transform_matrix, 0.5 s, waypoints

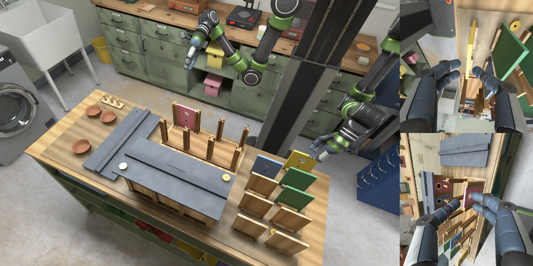R 309 -543 328, 61 -13 -78, -79 -20 -58, 21, tips 0 -20 145, 12 19 147, -12 19 147. L 431 91 195, -11 -34 -93, 99 -4 -10, 21, tips 0 20 145, 12 -19 146, -12 -19 146. Base. Camera 1091 -156 936, -58 -23 -78, -41 91 4
right matrix: 0.083 -0.790 0.608 0.309 -0.972 -0.199 -0.127 -0.543 0.221 -0.580 -0.784 0.328; gripper: 0.021; thumb: 0.000 -0.020 0.145; index: 0.012 0.019 0.147; middle: -0.012 0.019 0.147
left matrix: 0.000 0.994 -0.107 0.431 0.940 -0.037 -0.340 0.091 -0.342 -0.101 -0.934 0.195; gripper: 0.021; thumb: 0.000 0.020 0.145; index: 0.012 -0.019 0.146; middle: -0.012 -0.019 0.146
base: 0.000 0.000 0.000

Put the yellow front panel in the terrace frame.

right matrix: 0.083 -0.789 0.608 0.309 -0.972 -0.199 -0.126 -0.543 0.221 -0.581 -0.784 0.328; index: 0.012 0.019 0.146; middle: -0.012 0.019 0.146
left matrix: 0.000 0.994 -0.107 0.431 0.940 -0.036 -0.340 0.090 -0.342 -0.101 -0.934 0.182; thumb: 0.000 0.018 0.145; index: 0.012 -0.017 0.146; middle: -0.012 -0.017 0.146
